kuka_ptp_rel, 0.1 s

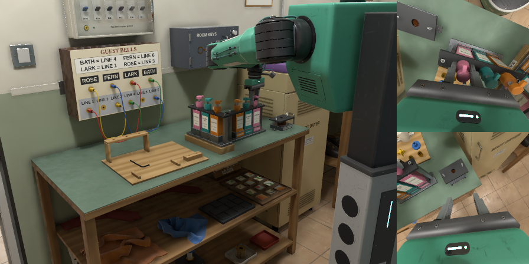R joints 54 58 -73 126 -144 77 69, 547 -255 193, 54 -1 -84, -1 -100 1, 52. L joints 79 2 -92 57 -98 82 -97, 687 -47 162, -1 0 -100, -45 89 0, 31. Torso joints 751. Base. Camera -809 821 594, 88 -33 -32, -36 -93 -2

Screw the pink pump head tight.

L: PTP_REL {A1 0.12, A2 0.13, A3 -0.25, A4 0.19, A5 0.18, A6 -0.13, A7 -6.96}
L: GRIP(26.4)
